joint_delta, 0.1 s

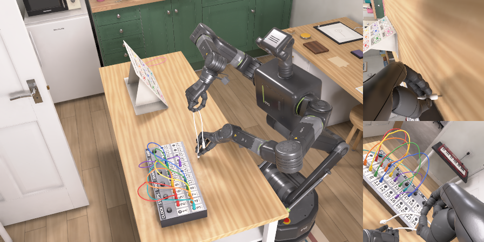R joints 143 24 -101 99 94 -81 75, 503 -42 288, 0 0 -100, 100 -2 0, 0, tips 17 39 108, 19 51 108, 6 45 62, -10 43 56, -22 42 51. L joints 105 29 -105 114 52 -35 -17, 501 -42 40, 71 -11 -70, 28 95 13, 3, tips 15 -35 124, 24 -52 125, 6 -54 125, -10 -41 57, -22 -41 51. Torso joints 179. Base. Camera 1096 1004 1213, -34 -70 -63, -87 49 -6

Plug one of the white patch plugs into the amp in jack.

R500500500500500500500501t504523484i505480484m500499500r500500500l501500500 L500500500500500500500497t502487496i498505498m500505497r500500500l500500500 B500500500
